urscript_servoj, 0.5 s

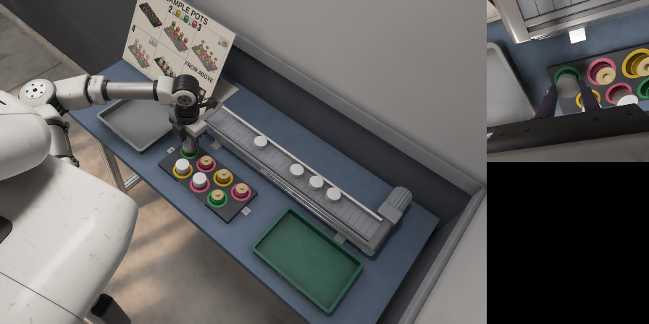R joints -56 93 83 121 83 95 131, 649 -34 60, 0 0 -100, -29 -96 0, 40. Torso joints 626. Base. Camera 39 -418 1004, 54 18 -82, 42 -91 8
servoj([-0.9783, 1.6283, 1.4424, 2.1178, 1.4546, 1.6520, 2.2861])
rq_move(163)
set_torso([0.626])
set_base([0.000, 0.000, 0.0000])

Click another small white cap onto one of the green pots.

servoj([-0.9777, 1.6094, 1.4766, 2.1198, 1.4873, 1.6329, 2.2878])
rq_move(186)
